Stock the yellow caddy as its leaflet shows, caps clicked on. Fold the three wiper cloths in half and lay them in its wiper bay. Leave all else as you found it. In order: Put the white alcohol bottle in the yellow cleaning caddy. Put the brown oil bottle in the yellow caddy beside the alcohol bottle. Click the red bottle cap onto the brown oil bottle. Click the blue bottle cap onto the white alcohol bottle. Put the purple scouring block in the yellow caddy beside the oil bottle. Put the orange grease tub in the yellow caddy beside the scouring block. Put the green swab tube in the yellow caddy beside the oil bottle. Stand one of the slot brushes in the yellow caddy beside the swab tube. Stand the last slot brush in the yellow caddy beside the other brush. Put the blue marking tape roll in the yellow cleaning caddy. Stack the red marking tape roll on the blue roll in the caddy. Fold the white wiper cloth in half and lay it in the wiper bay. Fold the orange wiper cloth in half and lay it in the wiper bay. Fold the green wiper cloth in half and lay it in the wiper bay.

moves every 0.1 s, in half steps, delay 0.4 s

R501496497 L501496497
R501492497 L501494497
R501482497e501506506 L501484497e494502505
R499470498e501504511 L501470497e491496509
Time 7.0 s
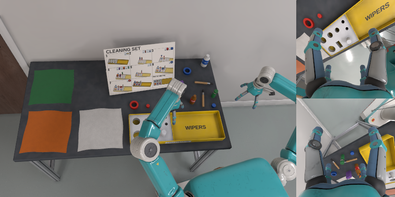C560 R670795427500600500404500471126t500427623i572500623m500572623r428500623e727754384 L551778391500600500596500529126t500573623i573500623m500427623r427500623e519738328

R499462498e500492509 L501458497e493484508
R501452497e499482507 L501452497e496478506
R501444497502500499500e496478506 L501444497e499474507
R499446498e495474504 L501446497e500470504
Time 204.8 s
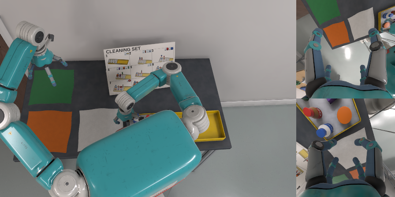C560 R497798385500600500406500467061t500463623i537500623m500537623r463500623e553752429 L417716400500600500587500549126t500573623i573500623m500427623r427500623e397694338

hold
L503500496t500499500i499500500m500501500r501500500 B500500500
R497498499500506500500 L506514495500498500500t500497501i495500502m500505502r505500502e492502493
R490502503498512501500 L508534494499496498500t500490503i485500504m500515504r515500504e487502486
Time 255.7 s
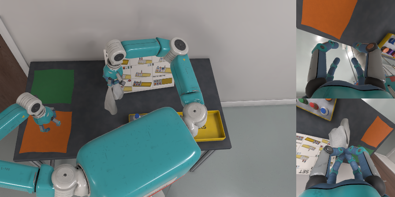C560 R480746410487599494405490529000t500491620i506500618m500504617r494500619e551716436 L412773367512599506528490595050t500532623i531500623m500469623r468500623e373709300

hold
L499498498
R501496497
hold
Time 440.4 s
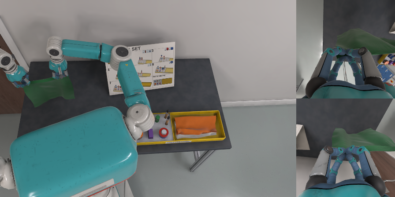C560 R413769432487599495409491541003t500491619i508500619m500507619r493500618e490727430 L372770417513599505542490590003t500509620i509500620m500493619r493500619e331712351

R519468498500476500500 L539468470500476500500
R519468498500476500500 L541468469500476500500m500521484
R516468497500478500500 L540468467497476499500
R517470498500478500500 L538466468497476499500i475500482
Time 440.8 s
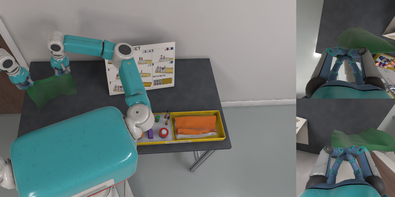C560 R416762431488599493404490526003t500491619i508500619m500507619r493500618e492724431 L379762410512599507526490596003t500509620i509500620m500493619r493500619e331705348

R516468497500478500500 L539468470500478500500
R519468498500478500500e512480501 L541468469500478500500
R517472498500478500500e513472500 L537470471500478500500
R514478498500482500500e511472499 L529476477500482500500r522500484
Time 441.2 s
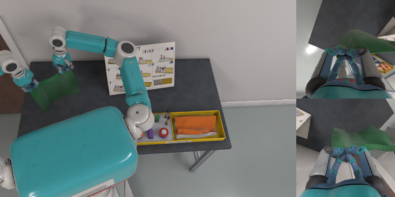C560 R420755431490599491401490508003t500491619i508500619m500507619r493500618e495721431 L388756404511599509508490599002t500509620i509500620m500493619r493500619e332699347

R507484497500490500500e506482499 L519482484500488500500
R504490498e500494500
Re500498500 L503496496
hold
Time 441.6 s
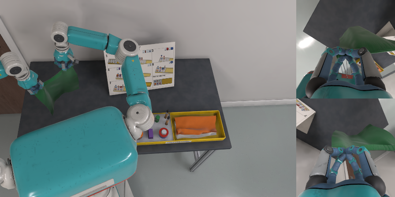C560 R424749431491599489401490491003t500491619i508500619m500507619r493500618e497717432 L396749398509599511491490599002t500509620i509500620m500493619r493500619e335693347

hold
hold
hold
hold
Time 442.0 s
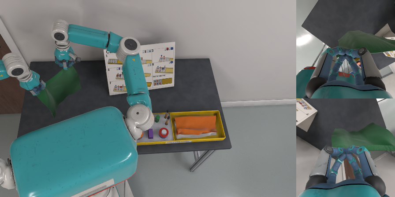C560 R425747431492599489401490487003t500491619i508500619m500507619r493500618e498715432 L399748396509599511486490598002t500509620i509500620m500493619r493500619e336691347

hold
R501498497500498500500
hold
hold
